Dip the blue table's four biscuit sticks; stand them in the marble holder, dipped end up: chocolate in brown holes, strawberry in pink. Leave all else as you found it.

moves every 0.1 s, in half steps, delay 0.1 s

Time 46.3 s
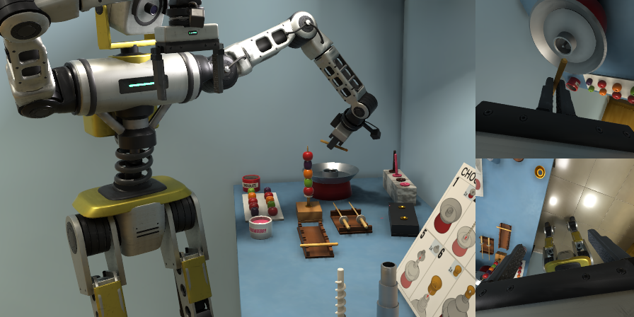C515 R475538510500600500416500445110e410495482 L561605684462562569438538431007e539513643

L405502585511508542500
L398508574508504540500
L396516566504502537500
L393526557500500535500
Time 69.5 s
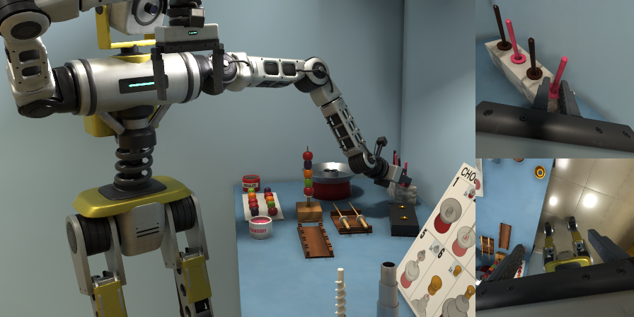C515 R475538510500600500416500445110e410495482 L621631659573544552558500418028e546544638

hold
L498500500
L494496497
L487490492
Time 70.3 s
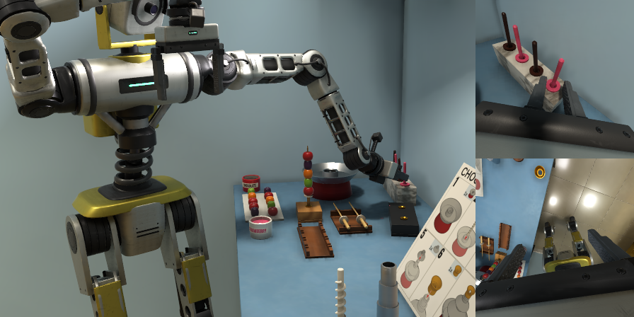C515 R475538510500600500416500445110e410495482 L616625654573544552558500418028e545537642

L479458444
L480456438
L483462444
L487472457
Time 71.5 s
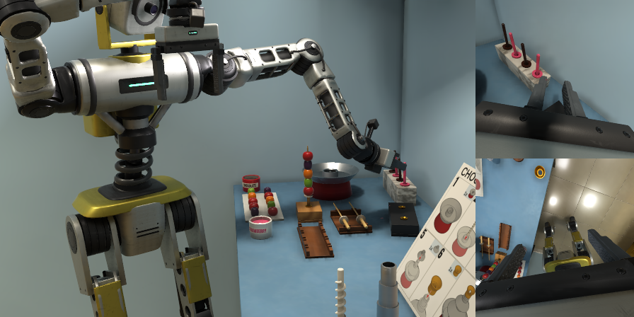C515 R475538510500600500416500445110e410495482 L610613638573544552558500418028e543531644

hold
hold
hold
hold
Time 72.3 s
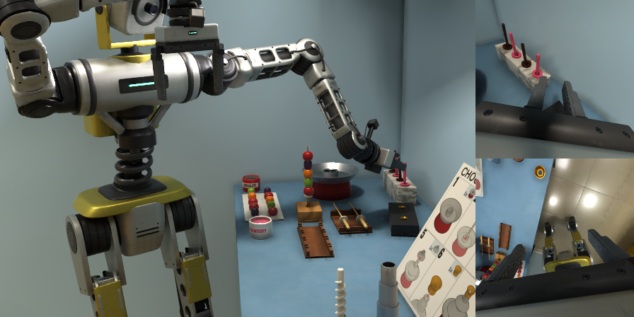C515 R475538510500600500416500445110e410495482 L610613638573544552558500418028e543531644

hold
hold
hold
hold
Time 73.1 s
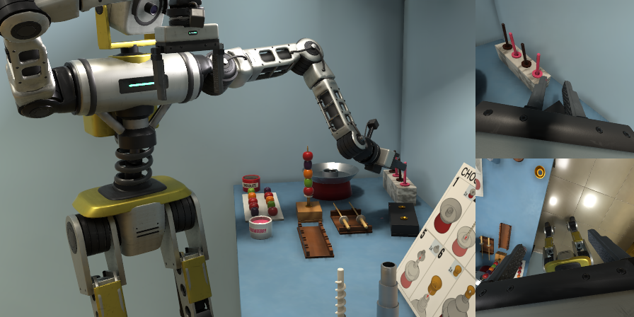C515 R475538510500600500416500445110e410495482 L610613638573544552558500418028e543531644

hold
hold
hold
hold
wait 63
done
